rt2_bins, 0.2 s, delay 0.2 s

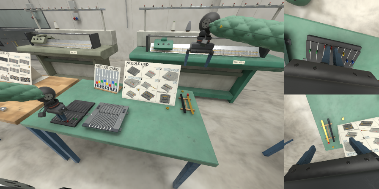R 803 -183 369, 0 0 -100, 0 100 0, 110. L 469 640 48, 0 0 -100, 0 100 0, 12. Base. Head 12 37. Camera 146 21 589, 78 16 -60, 20 -98 0

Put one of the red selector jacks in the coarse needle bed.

0 128 128 128 128 128 128 0 128 128 122 128 128 128 228 128 128 128 128 128
